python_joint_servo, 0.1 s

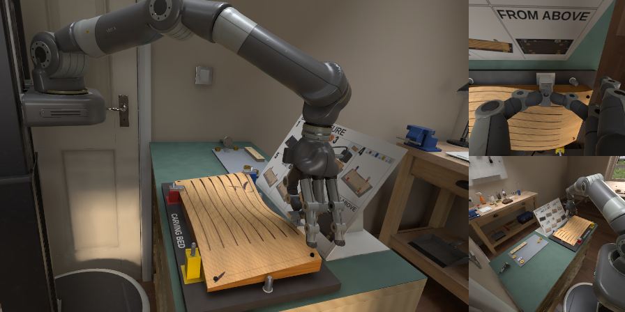R joints 49 66 -8 49 -16 77 27, 504 -593 97, -4 -2 -100, -23 -97 3, 12, tips 0 -20 158, 30 103 173, 0 16 160, -30 100 174. Torso joints 855. Base. Camera 71 -995 407, 49 81 -32, 87 -49 9
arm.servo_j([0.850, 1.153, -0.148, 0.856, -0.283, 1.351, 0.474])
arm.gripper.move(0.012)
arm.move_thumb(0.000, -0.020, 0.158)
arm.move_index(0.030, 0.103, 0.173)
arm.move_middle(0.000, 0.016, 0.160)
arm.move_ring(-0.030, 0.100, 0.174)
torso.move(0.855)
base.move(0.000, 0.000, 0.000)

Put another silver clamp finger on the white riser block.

arm.servo_j([0.850, 1.163, -0.147, 0.855, -0.278, 1.339, 0.478])
arm.gripper.move(0.000)
arm.move_thumb(0.000, -0.017, 0.156)
arm.move_middle(0.000, 0.011, 0.158)
arm.move_ring(-0.030, 0.101, 0.173)
